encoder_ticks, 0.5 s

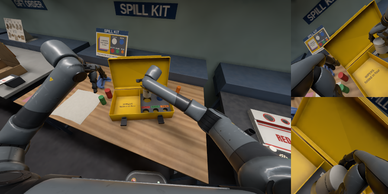R joints 53 20 -51 80 26 -72 48, 675 19 169, 0 -1 -100, 98 20 -1, 58, tips 17 7 124, 27 82 125, 6 81 125, -14 43 56. L joints 21 57 -5 133 49 -97 43, 519 270 334, 0 0 -100, -100 0 0, 96, tips 17 13 122, 29 -106 123, 6 -107 125, -13 -40 67. Torso joints 716. Base. Head 3 48. Camera 129 5 669, 67 3 -74, 5 -100 0
2650,2275,1463,2962,2348,1227,2596,58,17,7,124,27,82,125,6,81,125,-14,43,56,2285,2697,1994,3567,2606,940,2537,96,17,13,122,29,-106,123,6,-107,125,-13,-40,67,716,0,0,2048,2081,2594

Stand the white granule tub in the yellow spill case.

2617,2259,1439,2920,2313,1288,2606,43,19,35,120,26,68,123,6,67,121,-13,43,56,2285,2697,1995,3567,2606,939,2538,96,17,13,122,29,-106,123,6,-107,125,-13,-40,67,716,0,0,2048,2081,2594
